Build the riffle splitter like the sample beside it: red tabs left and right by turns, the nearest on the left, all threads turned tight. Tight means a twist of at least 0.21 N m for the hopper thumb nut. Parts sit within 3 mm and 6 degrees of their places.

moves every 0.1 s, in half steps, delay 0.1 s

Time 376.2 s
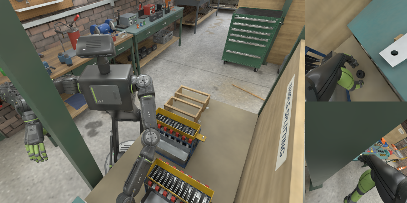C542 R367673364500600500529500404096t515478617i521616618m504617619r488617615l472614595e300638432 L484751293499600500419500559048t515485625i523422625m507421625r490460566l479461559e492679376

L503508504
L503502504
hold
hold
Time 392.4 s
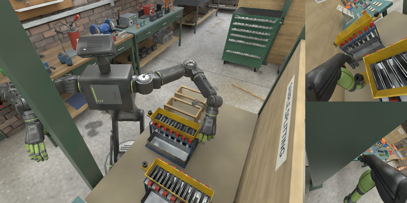C542 R368673364500600500529500404096t515478617i521616618m504617619r488617615l472614595e300638432 L566704394500600499537501593051t518489625i524424626m506424625r490459566l478461559e555645486

L505498483t494495499
L499498482t498492499
L493498483t501492500
L487496486t503490500
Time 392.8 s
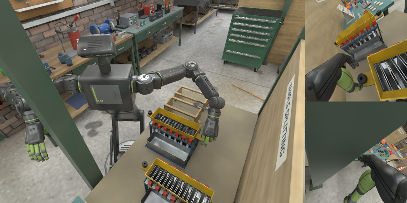C542 R368673364500600500529500404096t515478617i521616618m504617619r488617615l472614595e300638432 L568705392500600499537501593052t509491624i524424626m506424625r490459566l478461559e557646483

L484496489t505489500
L478496492t508488500
L475496497t511487500
L474496503t515486500
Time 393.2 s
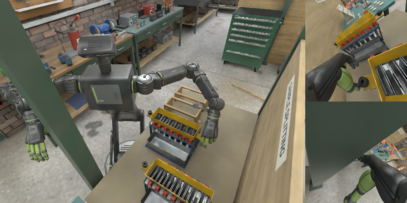C542 R368673364500600500529500404096t515478617i521616618m504617619r488617615l472614595e300638432 L567705390500600499537501593050t504489623i524424626m506424625r490459566l478461559e557645482

L473496509t519487501
L478498514t520491501
L484500521t519501501
L498502523t510506501
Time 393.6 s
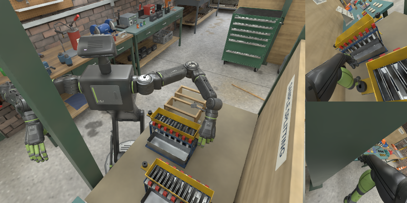C542 R368673364500600500529500404096t515478617i521616618m504617619r488617615l472614595e300638433 L563704390500600499538501593031t516470623i524424626m506424625r490459566l478461559e556645483

L507500517t501508501
L510500510t493508501
L511500506t492507501
L513498504t490506500
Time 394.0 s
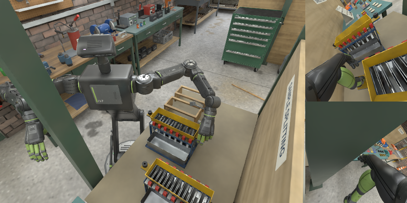C542 R368673364500600500529500404096t515478617i521616618m504617619r488617615l472614595e300638432 L563705394500600499537501593039t524478624i524424626m506424625r490459566l478461559e555645486

L516498501t488506500
L519498494t487505500
L518498488t487501500
L513498483t489497499
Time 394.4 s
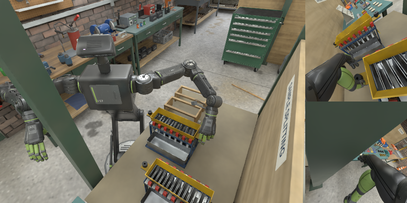C542 R368673364500600500529500404096t515478617i521616618m504617619r488617615l472614595e300638432 L566705395500600500537501593049t519488625i524424626m506424625r490459566l478461559e555645486

L504498479t492494499
L496498480t497493499
L491498483t501492500
L488498488t505493500
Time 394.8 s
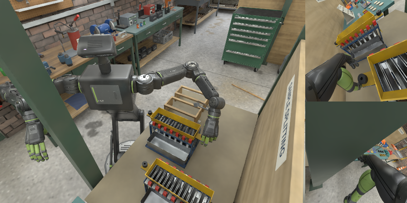C542 R368673364500600500529500404096t515478617i521616618m504617619r488617615l472614595e300638432 L568705391500600499537501593048t506487624i524424626m506424625r490459566l478461559e557645483

L484496493t507493500
L481496495t509493500
L477498498t512492501
L474498505t515492501
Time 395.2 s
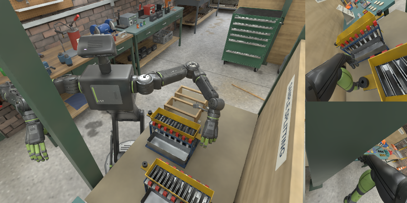C542 R368673364500600500529500404096t515478617i521616618m504617619r488617615l472614595e300638432 L567705389500600499537501593046t504485623i524424626m506424625r490459566l478461559e557645482

L474498511t518492501
L477498517t521495501
L482500522t521501501
L495504525t515509502
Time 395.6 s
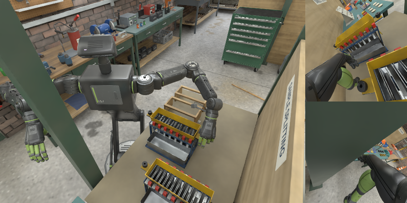C542 R368673363500600500529500404096t515478617i521616618m504617619r488617615l472614595e300638433 L563704389500600499538501592032t512471622i524424626m506424625r490459566l478461559e557644483

L506504521t507510501
L511500514t495507501
L512498508t490504500
L513498502t490502500
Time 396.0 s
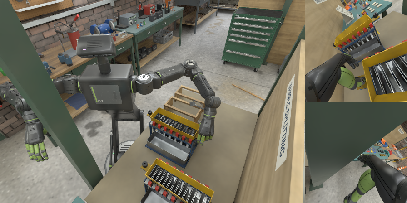C542 R368673364500600500529500404096t515478617i521616618m504617619r488617615l472614595e300638432 L563705394500600499537501593042t526481624i524424626m506424625r490459566l478461559e555644486

L514498499t491502500
Lt489501500
L506498497t488498500
Lt489496499
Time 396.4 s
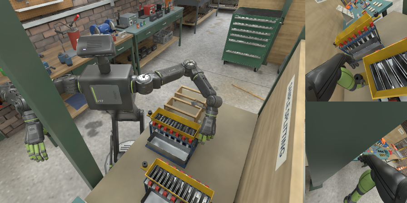C542 R368673364500600500529500404096t515478617i521616618m504617619r488617615l472614595e300638432 L565705395500600499537501593047t520486625i524424626m506424625r490459566l478461559e555645486

Lt491495499
Lt493493499
Lt495492499
Lt497491499
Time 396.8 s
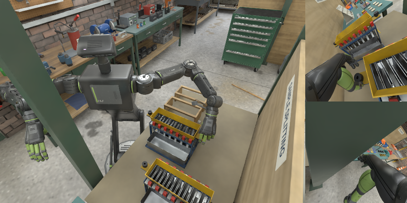C542 R368673364500600500529500404096t515478617i521616618m504617619r488617615l472614595e300638432 L566705395500600499537501593049t512488624i524424626m506424625r490459566l478461559e555645486

Lt498490499
Lt500489499
Lt500488499
L500498492t501488499
L504498491t501487499
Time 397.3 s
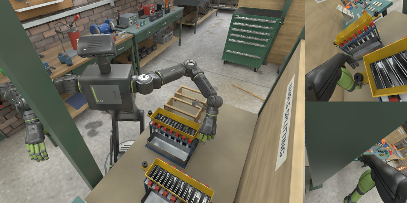C542 R368673364500600500529500404096t515478617i521616618m504617619r488617615l472614595e300638432 L566705395500600499537501593048t512487624i524424626m506424625r490459566l478461559e555645486

L506496487t501487499
L505498481t501487499
L500498478t501486498
L496496476t502485498
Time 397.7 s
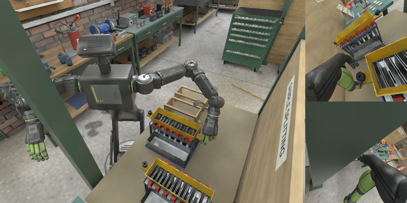C542 R368673364500600500529500404096t515478617i521616618m504617619r488617615l472614595e300638432 L568705394500600500537500593047t512486625i524424626m506424625r490459566l478461559e556645485

L490496478t505485498
L482496481
L477496486t509488499
L474496493t511491500
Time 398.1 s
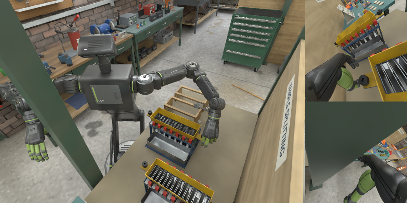C542 R368673364500600500529500404096t515478617i521616618m504617619r488617615l472614595e300638432 L568705390500600499537501593038t508477623i524424626m506424625r490459566l478461559e557645482

L476496502t512498500
L481500508t510504501
L486500513t507508502
L492500514t502510502
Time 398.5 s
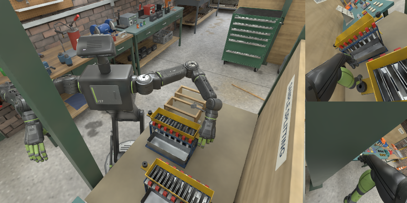C542 R367673364500600500528500404096t515478617i521616618m504617619r488617615l472614595e300638432 L563705389500600499537501593031t520470622i524424626m506424625r490459566l478461559e557644482

L497500515t500512502
L501500516t497512501
L505500517t495513501e493506516
L511500514t493512501e494512513
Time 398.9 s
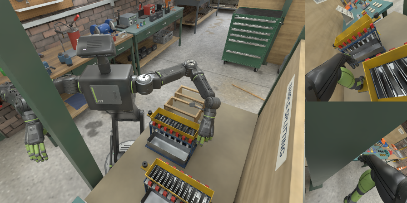C542 R368673364500600500529500404096t515478617i521616618m504617619r488617615l472614595e300638432 L562705392500600499537501593038t523477624i524424626m506424625r490459566l478461559e556644485

L514500510t491510500e498506502
L517500505t491507500
L516500501t490504500
L515498493t491500500
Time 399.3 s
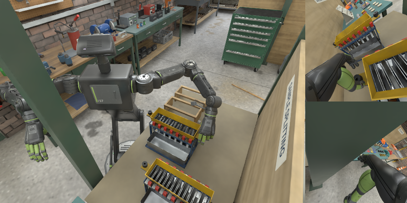C542 R368673364500600500529500404096t515478617i521616618m504617619r488617615l472614595e300638432 L565705395500600499537501593050t517489625i524424626m506424625r490459566l478461559e555645486

L510498488t495497500
L508498486t498495500
L501498486t500494500
L499498486t502492500
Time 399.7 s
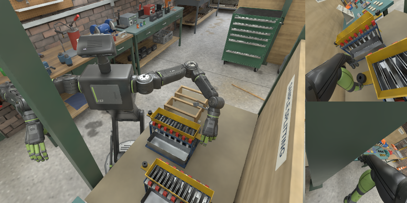C542 R368673364500600500529500404096t515478617i521616618m504617619r488617615l472614595e300638432 L568705393500600499537501593051t510490625i524424626m506424625r490459566l478461559e556646484

L493498485t503490499
L487498484t504489499
L481496487t505488499
L478496492t508487499
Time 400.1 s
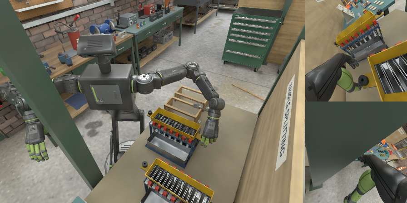C542 R368673364500600500529500404096t515478617i521616618m504617619r488617615l472614595e300638432 L568705390500600499537501593050t507489624i524424626m506424625r490459566l478461559e557645482

L475496497t511486500
L472496503t515487500
L471496510t518488500
L477498517t520493500
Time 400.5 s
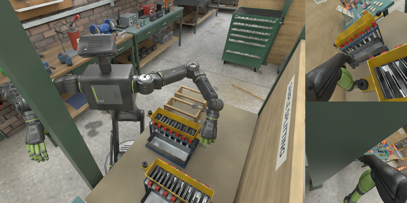C542 R368673364500600500529500404096t515478617i521616618m504617619r488617615l472614595e300638433 L565705389500600498538501593037t505475622i524424626m506424625r490459566l478461559e557645482

L488500523t516502501
L500500520t508505502
L507500515t498508502
L510500510t492508501
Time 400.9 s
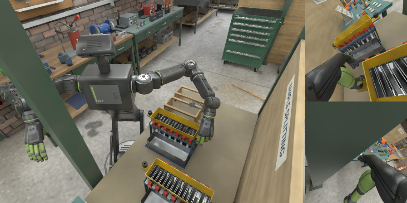C542 R368673364500600500529500404096t515478617i521616618m504617619r488617615l472614595e300638432 L563705393500600499537501593036t525475624i524424626m506424625r490459566l478461559e555645485

L512500508t492507501
L513498504t490506500
L516498499t488505500
L519498494t487504500
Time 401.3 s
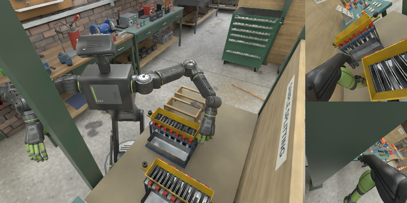C542 R368673364500600500529500404096t515478617i521616618m504617619r488617615l472614595e300638432 L564705395500600500537501593043t523482625i524424626m506424625r490459566l478461559e555645486

L518498488t486501499
L513498483t488497499
L505498481t492494499
L498498480t497493499
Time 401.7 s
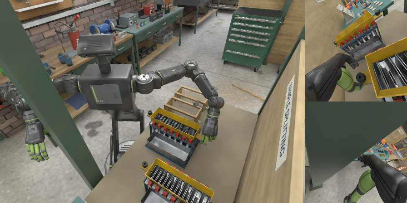C542 R368673364500600500529500404096t515478617i521616618m504617619r488617615l472614595e300638432 L568705393500600499537501593049t508488624i524424626m506424625r490459566l478461559e556645484

L493498485t502493500
L488498488t505494500
L484496491t507494500
L480496494t509494500
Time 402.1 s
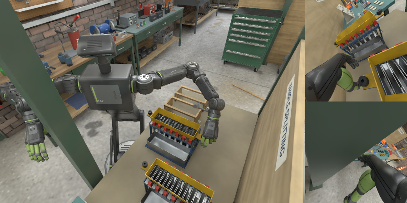C542 R368673364500600500529500404096t515478617i521616618m504617619r488617615l472614595e300638432 L567706390500600499537501593046t505485623i524424626m506424625r490459566l478461559e557645482

L481498497t511493501
Lt514493501
Lt514496501
Lt516497501
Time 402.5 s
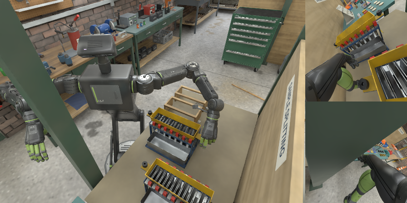C542 R368673364500600500529500404096t515478617i521616618m504617619r488617615l472614595e300638432 L566705389500600499537501593041t506480623i524424626m506424625r490459566l478461559e557645481

Lt517500501
L491498506t516503501
L491500506t512507501
L490502510t507510501
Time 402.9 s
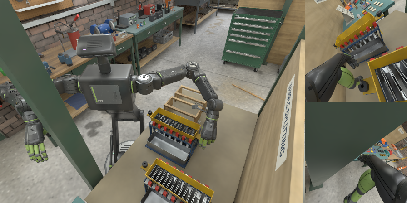C542 R368673364500600500529500404096t515478617i521616618m504617619r488617615l472614595e300638432 L565705388500600499538501593034t520473623i524424626m506424625r490459566l478461559e557645481

L487502517t503511501
L491500516t500512501
L496500509t498511501
Lt496508500
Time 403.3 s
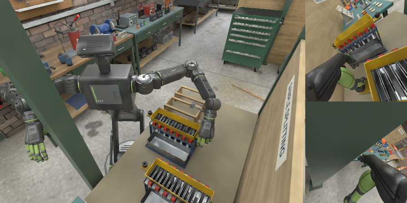C542 R368673364500600500529500404096t515478617i521616618m504617619r488617615l472614595e300638432 L562705390500600499537501593044t526482624i524424626m506424625r490459566l478461559e556644483

Lt495506500
Lt493504500
L504498509t492503500
L506498523t490502500
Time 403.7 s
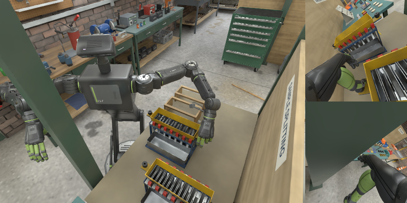C542 R368673364500600500529500404096t515478617i521616618m504617619r488617615l472614595e300638432 L562705390500600499537501593047t524486624i524424626m506424625r490459566l478461559e556644483

L513498526t489502500
L518500519t488503500
L516500509t488502500
L511498502t489500499
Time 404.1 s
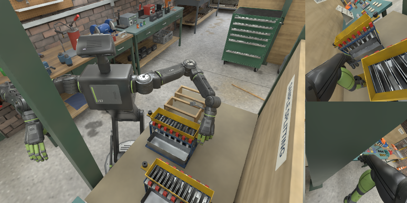C542 R368673364500600500529500404096t515478617i521616618m504617619r488617615l472614595e300638432 L564705395500600499537501593048t517487625i524424626m506424625r490459566l478461559e555644486

Lt492497499
Lt496496499
Lt499494500
L507498493t500493500
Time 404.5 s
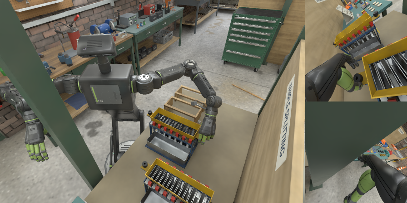C542 R368673364500600500529500404096t515478617i521616618m504617619r488617615l472614595e300638432 L565705395500600499537501593049t510488624i524424626m506424625r490459566l478461559e555645487

L515498485t501492500
L514498479t501491499
L507498474t499490499
L500498480t501489499
